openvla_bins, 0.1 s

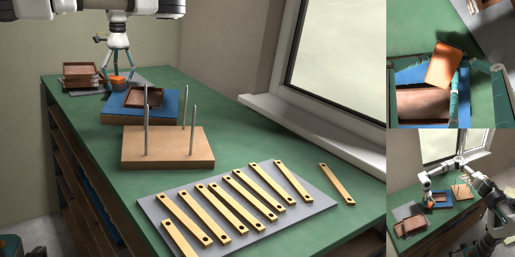R -286 -168 1272, -6 91 42, 58 -31 76, 37, tips 0 -45 199, 15 9 197, -2 12 195. Base. Camera 1290, 8 -89 -44

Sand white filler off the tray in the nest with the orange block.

128 136 113 128 128 128 32 128 128 128 128 128 128 128 128 128 128 128 128
